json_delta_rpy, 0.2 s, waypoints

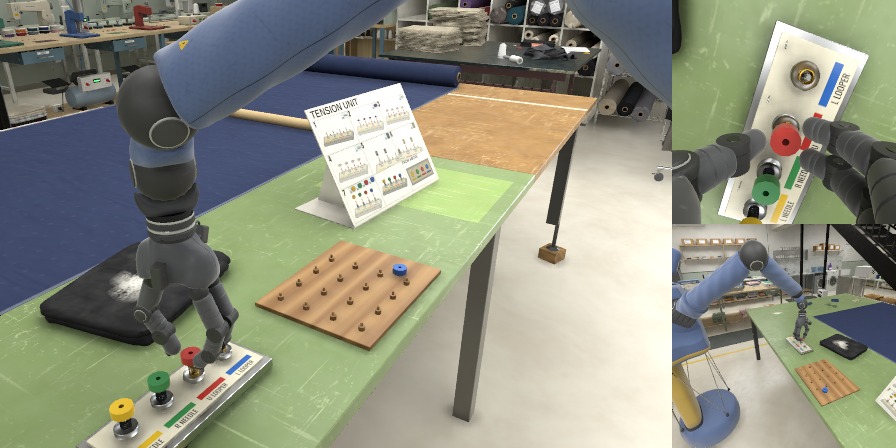R 770 -496 936, 0 0 -100, -100 -8 0, 30, tips 0 -27 177, 15 25 178, -15 25 178. Base. Camera 358 16 1422, 31 -85 -43, -94 -35 0

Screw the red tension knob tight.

{"arm": {"position": {"x": 0.0, "y": 1.8, "z": 0.7}, "rotation": {"roll": 0.0, "pitch": 0.1, "yaw": 26.0}, "grip": 0.19, "thumb": {"thumb_x": 0.0, "thumb_y": 1.4, "thumb_z": 0.2}, "index": {"index_x": 0.0, "index_y": -0.1, "index_z": 0.1}, "middle": {"middle_x": 0.0, "middle_y": -0.4, "middle_z": -0.1}}, "base": {"forward": 0.0, "left": 0.1, "turn_left": 0.0}}
